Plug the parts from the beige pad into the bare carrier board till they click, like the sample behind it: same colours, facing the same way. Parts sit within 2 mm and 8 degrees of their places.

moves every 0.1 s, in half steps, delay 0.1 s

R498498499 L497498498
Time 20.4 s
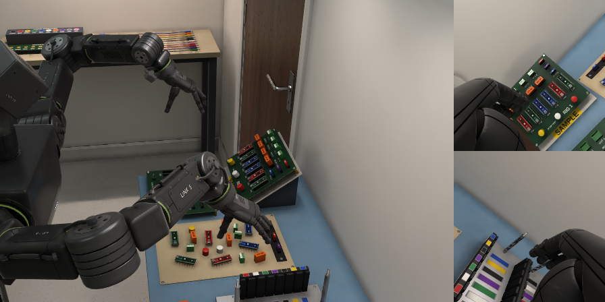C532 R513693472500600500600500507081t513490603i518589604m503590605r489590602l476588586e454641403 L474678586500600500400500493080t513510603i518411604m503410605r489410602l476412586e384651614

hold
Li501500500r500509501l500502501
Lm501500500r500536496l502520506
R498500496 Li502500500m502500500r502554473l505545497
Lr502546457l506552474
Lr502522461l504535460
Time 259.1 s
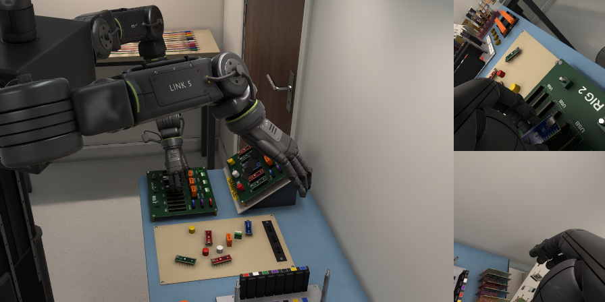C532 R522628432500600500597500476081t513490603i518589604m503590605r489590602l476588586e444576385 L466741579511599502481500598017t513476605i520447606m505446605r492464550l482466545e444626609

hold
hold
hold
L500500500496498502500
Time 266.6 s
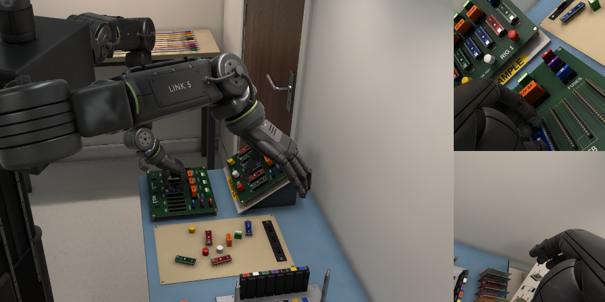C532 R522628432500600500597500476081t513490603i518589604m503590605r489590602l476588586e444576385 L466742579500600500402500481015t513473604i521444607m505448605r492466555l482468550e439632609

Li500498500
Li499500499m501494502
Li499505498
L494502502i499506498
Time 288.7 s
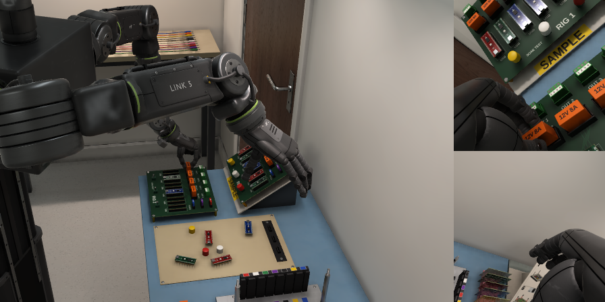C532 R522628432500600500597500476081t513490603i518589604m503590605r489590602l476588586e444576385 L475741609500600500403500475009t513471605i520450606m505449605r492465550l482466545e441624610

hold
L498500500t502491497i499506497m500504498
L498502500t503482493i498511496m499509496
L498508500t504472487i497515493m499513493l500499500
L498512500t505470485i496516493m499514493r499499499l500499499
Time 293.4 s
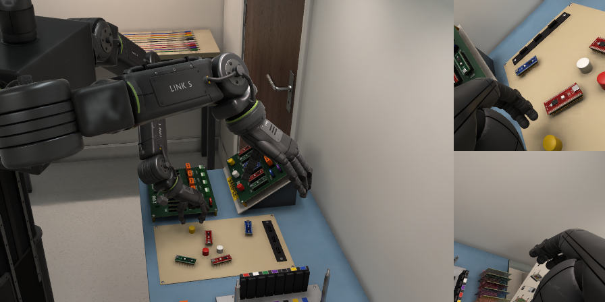C532 R522628432500600500597500476081t513490603i518589604m503590605r489590602l476588586e444576385 L481743542500600500403500476036t512485605i520436606m505437605r492466555l482467550e445654596

hold
L498514500t500494500i500506500m500504501
L498530500
L498538500t500494499i500506499m500505500
L498536500t500494500i500507500m500506500
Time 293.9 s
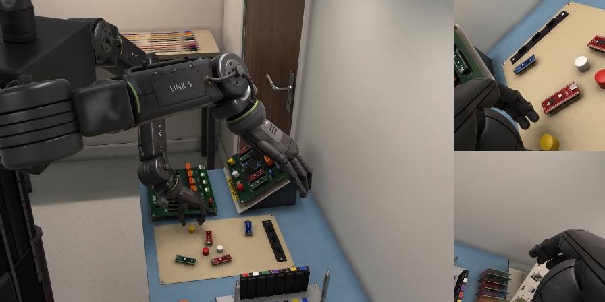C532 R522628432500600500597500476081t513490603i518589604m503590605r489590602l476588586e444576385 L481745542500600500403500475027t512480605i520441606m505440606r492466556l482467550e445656594

L498526500i500506500m500506500
L498516500t500496500m500506500
Lt500496500i500506500m500506500
Lt500495500i500506500m500506500
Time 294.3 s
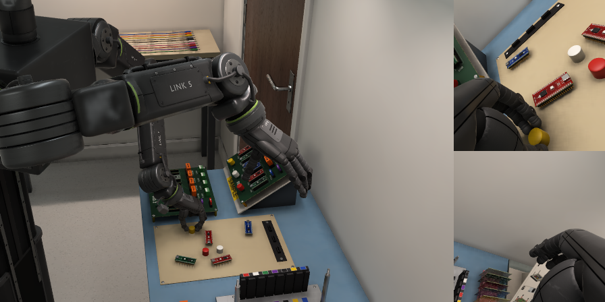C532 R522628432500600500597500476081t513490603i518589604m503590605r489590602l476588586e444576385 L481750542500600500403500476016t512475605i520447606m505447606r492466556l482467550e444658593

Lt500497500i500506500m500506500
Lt501497499i500503499m500502499
Lt501492497i499504498m500503498r500500498l500499499
Li499503498m500502498l501500498
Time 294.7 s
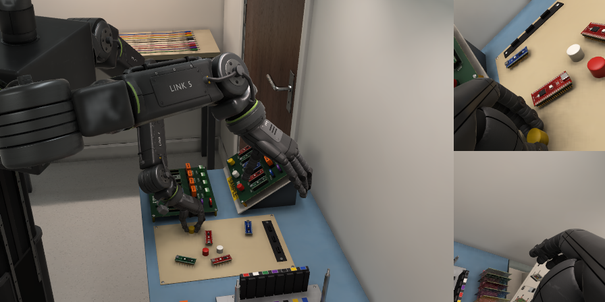C532 R522628432500600500597500476081t513490603i518589604m503590605r489590602l476588586e444576385 L481750542500600500403500476012t512475605i520451606m505450606r492466556l482467550e444658593

Lt501490498i499505499m500504499r500500497
L498496500i499505499m500504499l501500498
L498478500e510486507
L496456504t501492498r500500498l500500498
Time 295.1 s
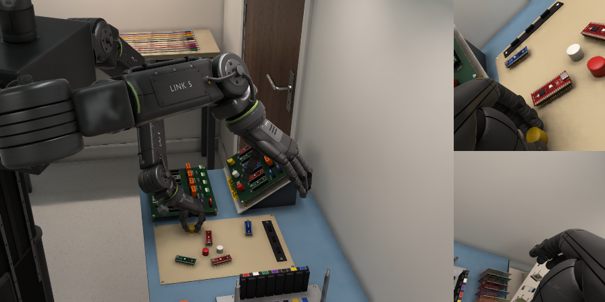C532 R522628432500600500597500476081t513490603i518589604m503590605r489590602l476588586e444576385 L481750542500600500403500475011t513474605i520450606m506450606r492466553l483467547e444657593

L487432519
L474418543
L454426574r500499498l500499499
L441444599
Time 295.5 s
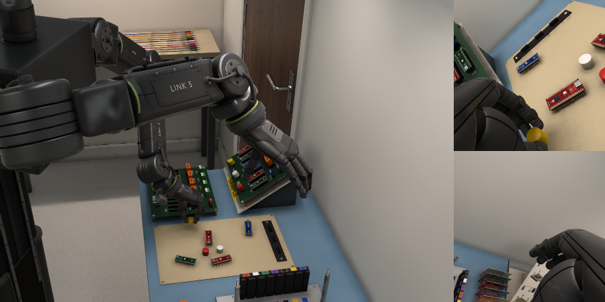C532 R522628432500600500597500476081t513490603i518589604m503590605r489590602l476588586e444576385 L479739546500600500403500475011t513474605i520450606m506450606r492466551l482467546e444647600

L430466616
L425482624
L423492628
L423496630
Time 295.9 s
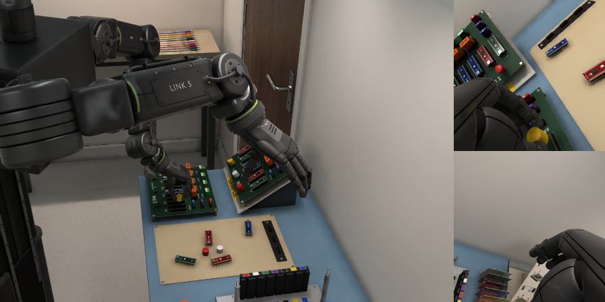C532 R522628432500600500597500476081t513490603i518589604m503590605r489590602l476588586e444576385 L469734564500600500403500475011t513474605i520450606m506450606r492465550l482466545e441632608

L423498630
L423500628
L427504618
L434512607
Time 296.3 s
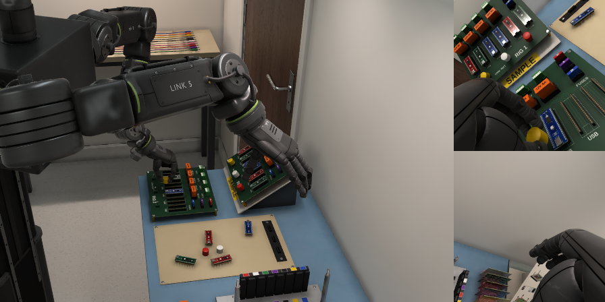C532 R522628432500600500597500476081t513490603i518589604m503590605r489590602l476588586e445576385 L457734585500600500403500476011t513474605i520450606m506450606r492465550l482466545e439622611

L450524579
L465530554
L480526529
hold
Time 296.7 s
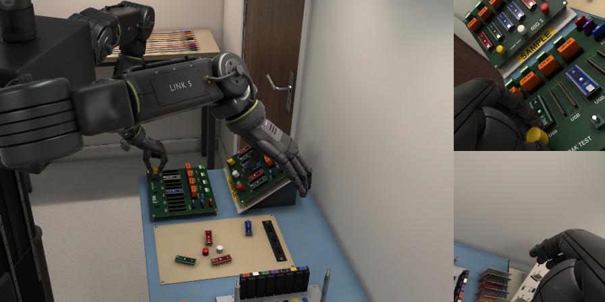C532 R522628432500600500597500476081t513490603i518589604m503590605r489590602l476588586e445576385 L449738598500600499403500476011t513474605i520450606m506450606r492465550l482466545e438624611

hold
hold
hold
L496502498
L496504498
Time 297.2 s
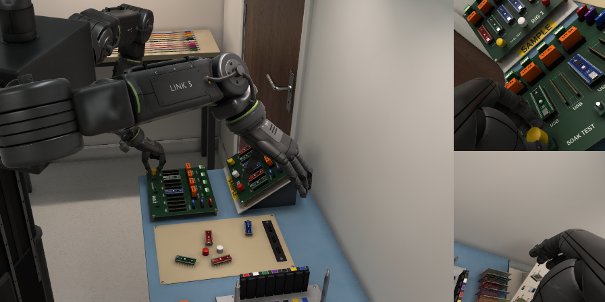C532 R522628432500600500597500476081t513490603i518589604m503590605r489590602l476588586e445576385 L449739599500600500403500476011t513474605i520450606m506450606r492465550l482466545e437625611

L496510498
L496514498
hold
hold
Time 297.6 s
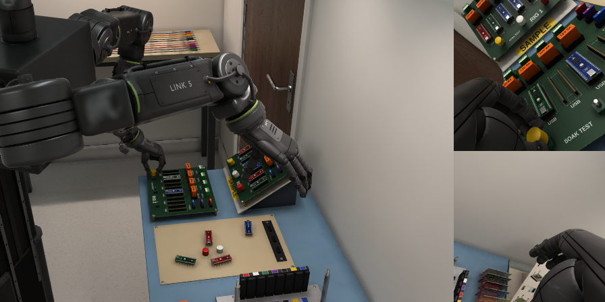C532 R522628432500600500597500476081t513490603i518589604m503590605r489590602l476588586e445576385 L448741599500600500403500475011t513474605i520450606m506450606r492465550l482466545e437626611

hold
hold
Lt500494499i499504499
Lt500498500i500501500m500501500
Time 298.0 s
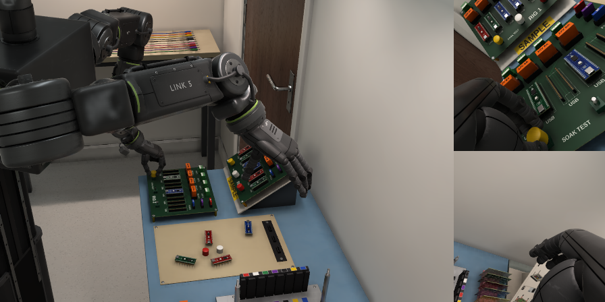C532 R522628432500600500597500476081t513490603i518589604m503590605r489590602l476588586e445576385 L448741599500600500403500475011t513474605i520450606m506450606r492465550l482466545e437627611

Lt500501500i500499500m500499500
Lt500501500i500498500m500498500
Lt500502500i500498500m500498500
Lt500502500i500497500m500497500
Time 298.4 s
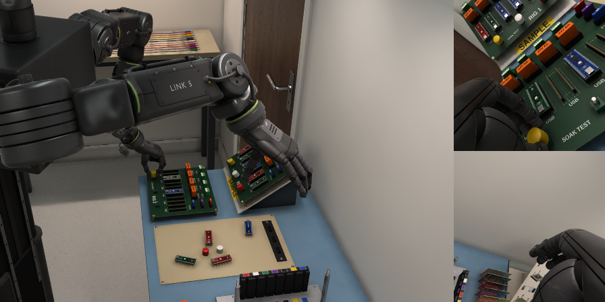C532 R522628432500600500597500476081t513490603i518589604m503590605r489590602l476588586e445576385 L448741599500600500403500475015t512476605i520448606m506448606r492465550l482466545e437627611

Lt500505499i500493499m500494499r500500501l500500501
Lt500503499i500495499r500500502
Lt500501499m500497499r500500503l500500502
Ll500500502
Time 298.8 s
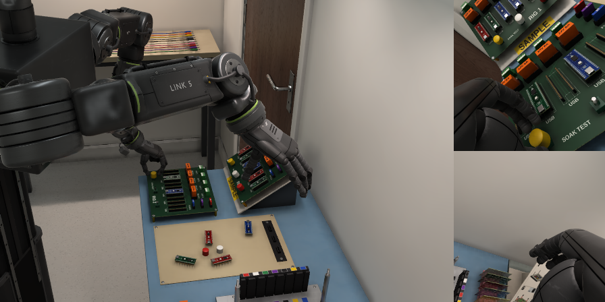C532 R522628432500600500597500476081t513490603i518589604m503590605r489590602l476588586e445576385 L448741599500600500403500475023t512479604i520443605m506443605r492465551l482466546e437627611

Ll500500502
Li500501500r500500502
Ll500500501
L498490498l500500501
L498482498r500501501
L500478500
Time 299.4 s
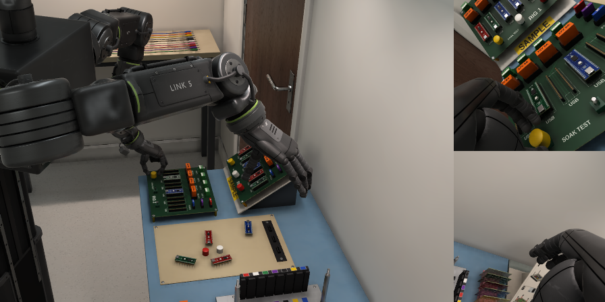C532 R522628432500600500597500476081t513490603i518589604m503590605r489590602l476588586e445576385 L448741599500600500403500475023t512479604i520444605m506443605r492465554l482466548e437627611

L504478500r500501501l501501501
L510484503
L518490503
L520498503
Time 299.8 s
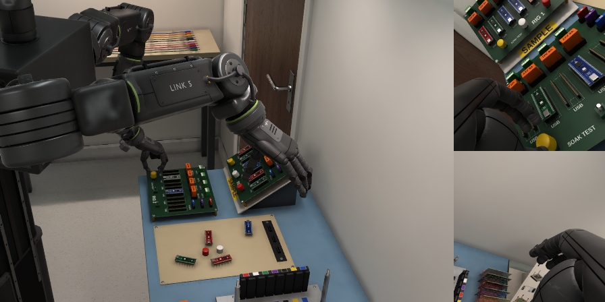C532 R522628432500600500597500476081t513490603i518589604m503590605r489590602l476588586e445576385 L449738599500600500403500475023t512479604i520444605m506443605r492466555l482467550e438623611

L518504503
L510508503
L504512500
L500516498
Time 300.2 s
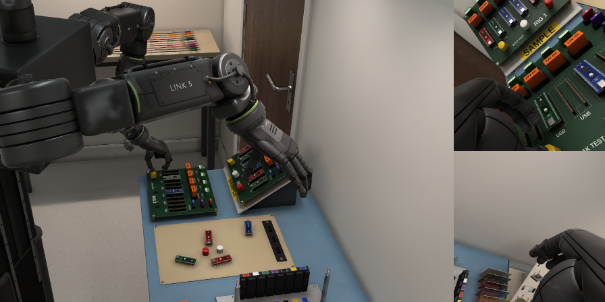C532 R522628432500600500597500476081t513490603i518589604m503590605r489590602l476588586e445576385 L452738600500600500403500476023t512479604i520444605m506443605r492466555l482467550e438623611

L498516498
L498520500
L498522500t501499501
L500522502
